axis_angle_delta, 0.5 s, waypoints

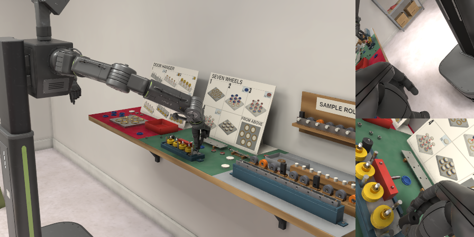R 454 -591 65, -1 2 -100, 86 50 1, 15, tips 13 26 105, 20 53 105, 5 53 105, -9 34 48, -18 34 43. L 312 356 78, 0 0 -100, 14 99 0, 18, tips 13 -18 104, 13 -61 106, 6 -37 62, -8 -34 55, -18 -33 50. Base. Camera -619 -1915 640, 57 78 -27, 81 -59 1

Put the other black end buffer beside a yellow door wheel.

right position: 0.0 0.0 -2.0; rotation: -1.00 0.01 -0.06 0.1; gripper: 0.0; thumb: 0.1 0.9 -0.2; index: -0.1 -0.5 -0.1; middle: 0.0 -0.5 -0.2; ring: 0.0 0.0 0.0; little: 0.0 0.0 0.0
left rotation: 0.89 -0.46 0.06 0.1; gripper: 1.8; thumb: 0.0 0.0 0.0; index: 0.0 0.0 0.0; middle: 0.0 0.0 0.0; ring: 0.0 0.0 -0.1; little: 0.0 0.0 0.0
base: 0.0 0.0 0.0
